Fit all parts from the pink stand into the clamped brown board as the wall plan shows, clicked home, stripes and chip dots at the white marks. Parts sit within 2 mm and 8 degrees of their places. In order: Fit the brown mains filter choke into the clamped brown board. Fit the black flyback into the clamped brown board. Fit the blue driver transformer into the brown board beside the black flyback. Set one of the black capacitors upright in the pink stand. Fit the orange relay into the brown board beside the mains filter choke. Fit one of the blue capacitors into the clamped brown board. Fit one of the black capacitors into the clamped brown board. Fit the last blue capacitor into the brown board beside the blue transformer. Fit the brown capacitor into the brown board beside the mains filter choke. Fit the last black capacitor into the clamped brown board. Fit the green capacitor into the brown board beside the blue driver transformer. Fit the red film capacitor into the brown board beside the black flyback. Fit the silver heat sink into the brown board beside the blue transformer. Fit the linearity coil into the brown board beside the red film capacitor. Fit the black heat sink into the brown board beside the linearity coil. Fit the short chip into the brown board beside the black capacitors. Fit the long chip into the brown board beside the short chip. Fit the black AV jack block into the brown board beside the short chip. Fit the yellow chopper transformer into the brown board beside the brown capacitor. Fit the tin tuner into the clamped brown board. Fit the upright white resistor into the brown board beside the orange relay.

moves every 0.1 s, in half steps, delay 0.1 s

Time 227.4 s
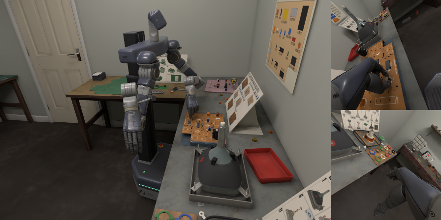C527 R459629430500600500514500401096t515488623i521606624m504606625r487607622l472604602e447642496 L530662541500600499492501600001t515464624i517442626m507455563r490458556l478458551e556636636

Lt500502500i500497500
Lt500503500i500497500
Lt500507500i499492500m500500502r500501502l500501501
Lt500509500i499492499m500501506r500501504l501503503
Lt500506500i499494499l501502505
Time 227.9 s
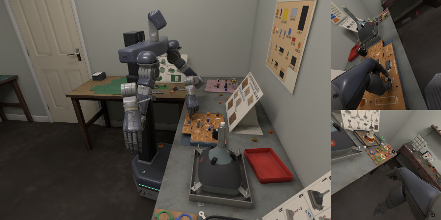C527 R459630430500600500514500401096t515488623i521606624m504606625r487607622l472604602e447642496 L530662541500600499492501600011t515471624i516435626m507455564r490458557l478459552e557636636

Lt500503500m499500506r500501506l500501503
Li499499500m499501505l500500502
Lm500501504r500501505l500499503
Lm500501503r500500502
L502490504m500500502r500500502l500500502
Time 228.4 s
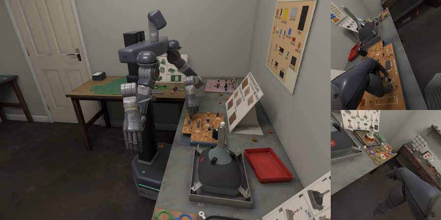C527 R459630430500600500514500401096t515488623i521606624m504606625r487607622l472604602e447642496 L530662541500600499492501600017t515475624i515430625m506457573r490460565l478460557e557636636

L504472508l500500501
L514464522l500500501
L533468547500498500500l501500501e509484546
L551476569e501482582
L559482583500498500500e486480602
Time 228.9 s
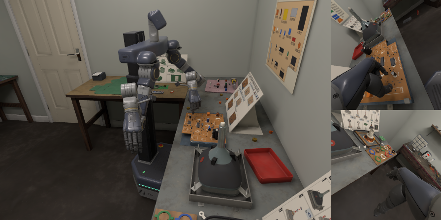C527 R459630430500600500514500401096t515488623i521606624m504606625r487607622l472604602e447642496 L535655548500600499491501600017t515476624i515430625m506457574r490460566l479460559e558634641

L562488587500496500500e472478608
L564494589e462474605
L564496589502498500500e456468599
L564496587502496500500e450466589
L564498587500496500500e445468579
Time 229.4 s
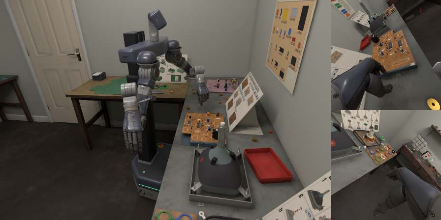C527 R459629430500600500514500401096t515488623i521606624m504606625r487607622l472604602e447642496 L553652572500600499489501599017t515476624i515430625m506457574r490460566l479460559e550627670

L566500589500496500500
L566500587502496500500
L564502587502496500500
L564504587
L564504587500496500500
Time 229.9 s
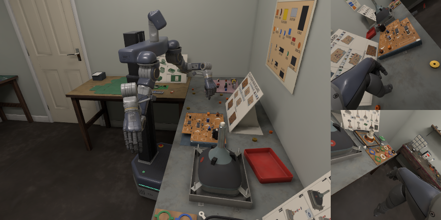C527 R459629430500600500514500401096t515488623i521606624m504606625r487607622l472604602e447642496 L571653596500600499485501599017t515476624i515430625m506457574r490460566l479460559e534620687

L564504587
L564504589502496500500e486480516
L564504587e494480514
L564506587502496498500e500486508
L564508587e506488504
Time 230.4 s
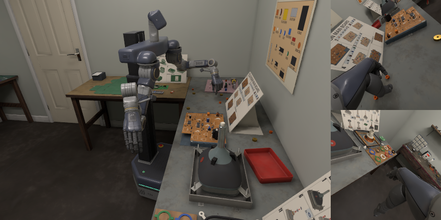C527 R459629430500600500514500401096t515488623i521606624m504606625r487607622l472604602e447642496 L590654620500600499482501598017t515476624i515430625m506457574r490460566l479460559e528616692

L562508587500496500500e514486502
L562508585e520486500
L564508585502496500500e528484498
L564510587e532482497
L562512587500496498500e538482493
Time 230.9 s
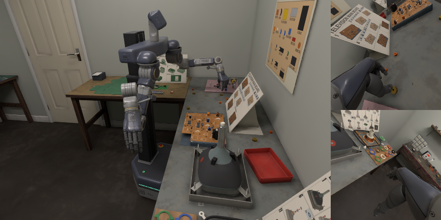C527 R459629430500600500514500401096t515488623i521606624m504606625r487607622l472604602e447642496 L608656644499600500478500598017t515476624i515430625m506457574r490460566l479460559e532612693

L559512581500496498500
L551514571
L543514557502498500500
L531516543
L520518526502498498500
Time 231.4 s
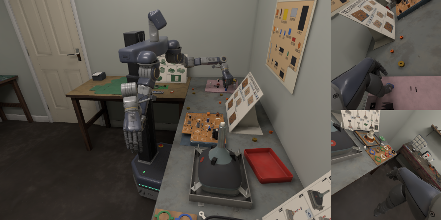C527 R460629430500600500514500401096t515488623i521606624m504606625r487607622l472604602e447642496 L623660664499600499476501597017t515476624i515430625m506457574r490460566l479460559e543608689

L508518512
L500518504
L498516500
L498510500
L498504500
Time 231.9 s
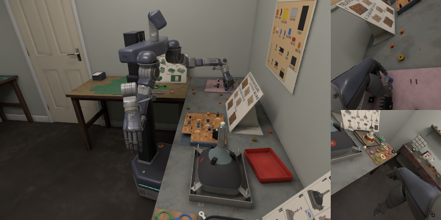C527 R459629430500600500514500401096t515488623i521606624m504606625r487607622l472604602e447642496 L624665666500600500475500597017t515476624i515430625m506457574r490460566l479460559e546609687

hold
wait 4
L498498498
hold
hold
hold
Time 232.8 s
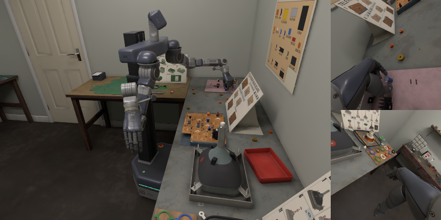C527 R459629430500600500514500401096t515488623i521606624m504606625r487607622l472604602e447642496 L624666666500600500475500597017t515476624i515430625m506457574r490460566l479460559e546609687

Lt500496500i500504500
hold
Lt500496500i500505500
Lt500496500i500505500
Lt500496500i500505500
Li500505500
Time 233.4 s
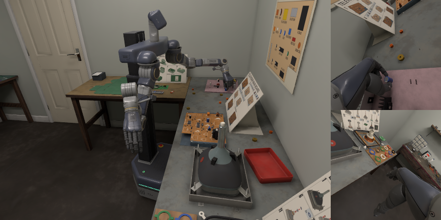C527 R459629430500600500514500401096t515488623i521606624m504606625r487607622l472604602e447642496 L624666666500600500475500597009t515470624i515436625m506457574r490460566l479460559e546609687

Lt500496500i501505500
Lt500499499i500503499
L498498502t501494498i501507498m500500498r500500498l500500499
Lt501489496i502511496m500500497r500500497l500500497
Lt501487496i502511496m500500497r500500497
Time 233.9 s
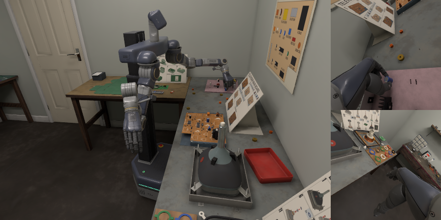C527 R459629430500600500514500401096t515488623i521606624m504606625r487607622l472604602e447642496 L624666666500600500475500597005t515469624i516440625m506456573r490460565l479460559e546609687

Li502511496m500500497r500500497l501500498
Lm500500497r500500497l501499498
Lm500500497r500500497l500500498
Lm500500497r500500497l500500498
Lm500500497r500500497l500500498
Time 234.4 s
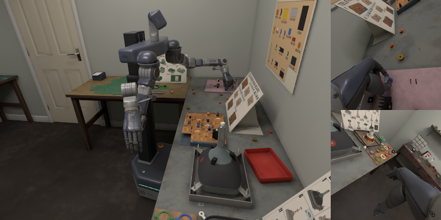C527 R459629430500600500514500401096t515488623i521606624m504606625r487607622l472604602e447642496 L624666666500600500475500597004t515468624i516440625m506456568r490460561l479460555e546609687

hold
Lt502488497m500500497r500499498l500499498
L498496500
L498492500
L498484500m500499498r499499499l500499499e502488506
L498474500
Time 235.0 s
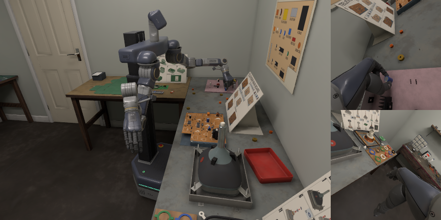C527 R459629430500600500514500401096t515488623i521606624m504606625r487607622l472604602e447642496 L624665666500600500475500597004t515467624i516440625m506456564r490459558l479459552e546609687

L498468500
L498464500i501512496r500499499
L498470500
L498484500
hold
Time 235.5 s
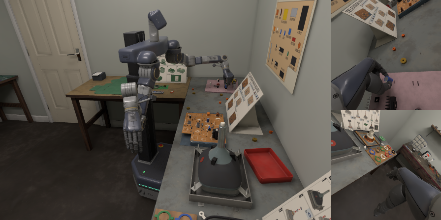C527 R459629430500600500514500401096t515488623i521606624m504606625r487607622l472604602e447642496 L624657666500600500475500597005t515467624i516440625m506455563r490458556l478458551e545605689

hold
L490490482
L481480460
L469476437500498500500e474504514
L459478419e472506513
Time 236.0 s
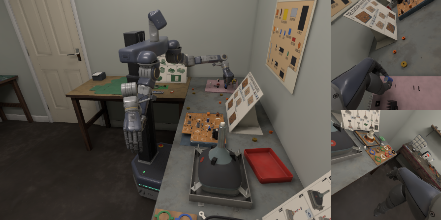C527 R460629430500600500514500401096t515488623i521606624m504606625r487607622l472604602e447642496 L623655662500600500475500597005t515467624i516440625m506455563r490458556l478458551e543606690

L456482409e474512510
L454484405498498500500e480516504
L454486403e488512500
L454486403e496508498
L454488405500498500500e502506496
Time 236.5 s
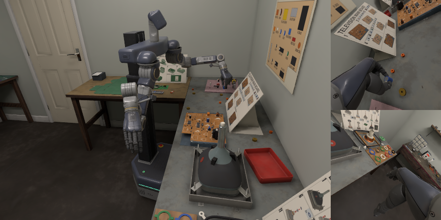C527 R459629430500600500514500401096t515488623i521606624m504606625r487607622l472604602e447642496 L611650637500600500474500596005t515467624i516440625m506455563r490458556l478458551e537609692

L454488405e510504494
L454490403498498500500e516504490
L454490403e524502486
L454492405e532500481
L454492405500498500500e540500475
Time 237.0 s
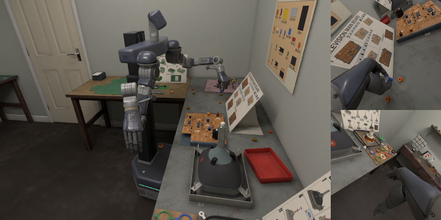C527 R459629430500600500514500401096t515488623i521606624m504606625r487607622l472604602e447642496 L598647610500600500472500596005t515467624i516440625m506455563r490458556l478458551e541609690

L454494403e547500471
L454494403498498500500e553500461
L454494405
L454494405498498500500
L454496405
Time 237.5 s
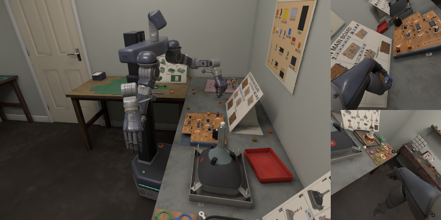C527 R459629430500600500514500401096t515488623i521606624m504606625r487607622l472604602e447642496 L586646583500600500471500596005t515467624i516440625m506455563r490458556l478458551e554609680

L454498405500498500500e561500423
L452498405e558498415
L454500405498498500500e550500407
L454502403498496498500
L454502405
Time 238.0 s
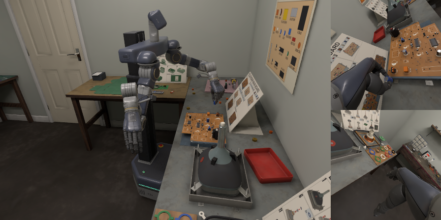C527 R459629430500600500514500401096t515488623i521606624m504606625r487607622l472604602e447642496 L573645556500600500469500595005t515467624i516440625m506455563r490458556l478458551e570610658

L454504405
L456508407498498500500e514502394
L456512409e506498396
L458516413e498498404
L463520427498498500500e491504422
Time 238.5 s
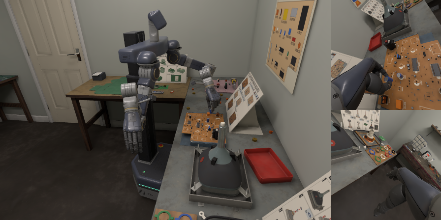C527 R459630430500600500514500401096t515488623i521606624m504606625r487607622l472604602e447642496 L561648529500600500467500595005t516467624i516440625m506455563r490458556l478458551e576610628

L473524446e489508442
L483526468
L490526484
L496524494
L498520500
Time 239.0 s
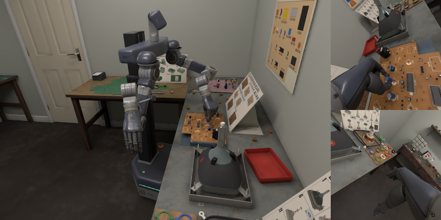C527 R459630430500600500514500401096t515488623i521606624m504606625r487607622l472604602e447643496 L554655515500600500467500594005t516467624i516440625m506455563r490458556l478458551e574612614

L500514502
L500510502
hold
hold
hold
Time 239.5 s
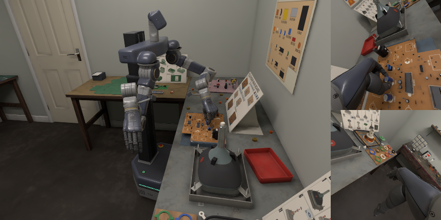C527 R459630430500600500514500401096t515488623i521606624m504606625r487607622l472604602e447643496 L554659515500600499467501594005t516467624i516440625m506455563r490458556l478458551e573614614

hold
hold
L500500504
hold
L500498504
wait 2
L500500502500504498500
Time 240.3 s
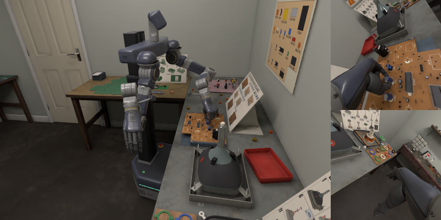C527 R459630430500600500514500401096t515488623i521606624m504606625r487607622l472604602e447643496 L554659515500600499467501594005t516467624i516440625m506455563r490458556l478458551e573614615

L500500504500508498500
L500502504500506500500
hold
L498502502
L498504502
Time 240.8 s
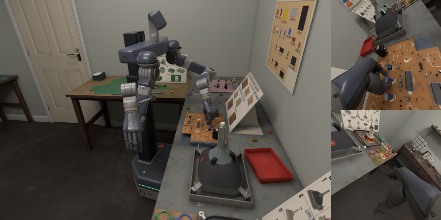C527 R459630430500600500514500401096t515488623i521606624m504606625r487607622l472604602e447643496 L555659515501600499470501596005t516467624i516440625m506455563r490458556l478458551e573614615

L498504502
L500506502
hold
hold
hold
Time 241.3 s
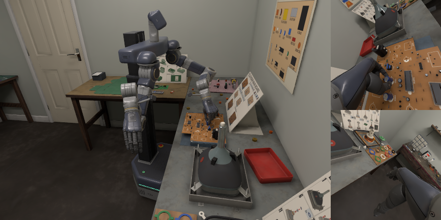C527 R459630430500600500514500401096t515488623i521606624m504606625r487607622l472604602e447643496 L555660515501600499470501595005t516468624i516440625m506455563r490458556l478458551e573615615

Lt501482494i503517494r500499500
L498504502t502477491i504521491
L498508502i504522491
L498512504
hold
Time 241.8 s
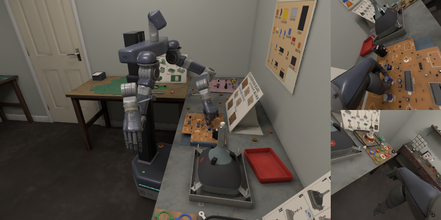C527 R459629430500600500514500401096t515488623i521606624m504606625r487607622l472604602e447642496 L554660515501600499470501595004t516466624i516440625m506455563r490457556l478458551e573615615

hold
hold
L500510502t502476491i505525489
L500512502
L498514504t502476490
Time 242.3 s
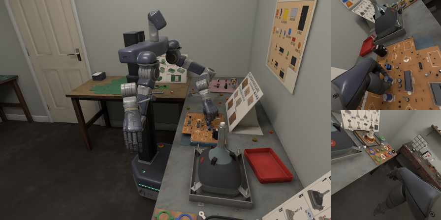C527 R459630430500600500514500401096t515488623i521606624m504606625r487607622l472604602e447643496 L555661515501600499470501595004t516466624i516440625m506455563r490457556l478458551e572615615

L500516504
hold
hold
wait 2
L500504502
L500498502
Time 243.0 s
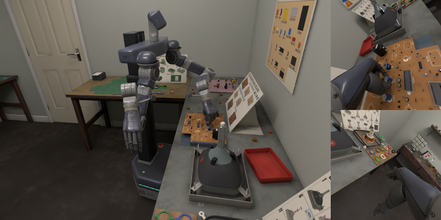C527 R459630430500600500514500401096t515488623i521606624m504606625r487607622l472604602e447643496 L555661515501600499470501595004t516466623i516440625m506455563r490457556l478458551e572616616

L500496502e504490498
L498494504
hold
L498494502
hold
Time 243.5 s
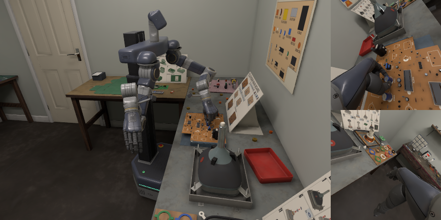C527 R459630430500600500514500401096t515488623i521606624m504606625r487607622l472604602e447642496 L555661515501600500470501595004t516466624i516440625m506455563r490457556l478458551e573615615

hold
Lt500487496i502513495
Lt500499500i500501500
Lt500501500i500499500
Lt500502500i500498500
Lt500503499i500497499
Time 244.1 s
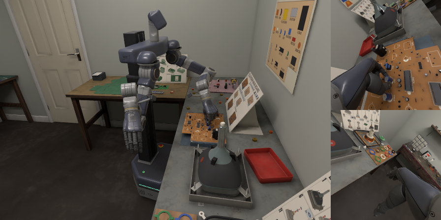C527 R459629430500600500514500401096t515488623i521606624m504606625r487607622l472604602e447642496 L554661515501600499470501595007t516468624i515438626m506455563r490457556l478458551e573614615

Lt500508500i500492500m500500502r500501502l500501501
Lt500509500i500490500m500503504r500502504l500500503
Lm500501507r500501503l500501503
Lm500500506r500501507l501502506
Lm500500506
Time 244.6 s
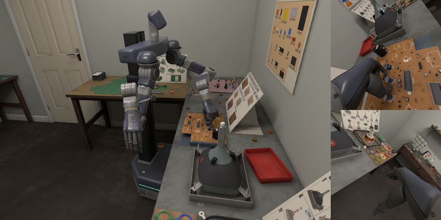C527 R459630430500600500514500401096t515488623i521606624m504606625r487607622l472604602e447642496 L554660515501600499470501596020t516477624i515428625m506457567r490459560l478459554e573614615

Lm500500505r500501505l500500503
Ll500500502
L500488504
L500470504
L508458518500496500500
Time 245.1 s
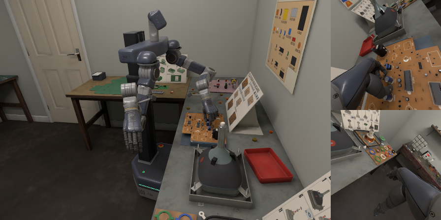C527 R459630430500600500514500401096t515488623i521606624m504606625r487607622l472604602e447642496 L554659515501600499470501595022t515479624i515427625m506457574r490460566l478461559e573614615

L521456544500488500500
L537460569500480500500e513492560
L546470587500476500500e509494576
L548478595500474500500e502500586
L548484597500474500500e494504588
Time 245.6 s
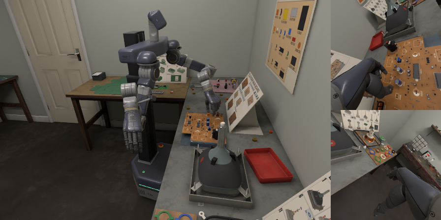C527 R459630430500600500514500401096t515488623i521606624m504606625r487607622l472604602e447642496 L562649529501600499458501591022t515479624i515427625m506457574r490460566l478461559e576611627

L550490597502472500500e488502588
L552492597502472500500
L550492597500472500500
L550494599500472502500
L550496597502472502500e465498581
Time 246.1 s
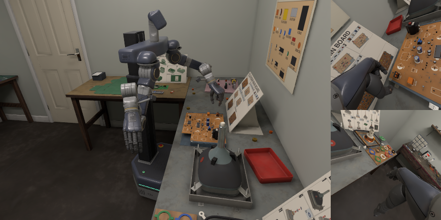C527 R459630430500600500514500401096t515488623i521606624m504606625r487607622l472604602e447642496 L576646555501600499435502576022t515479624i515427625m506457574r490460566l478461559e571613652

L550496597502472500500e461494577
L552498597502472500500e455498571
L550498597500474500500e449500565
L550498597500474500500e449498559
L550500597500472500500e451496551
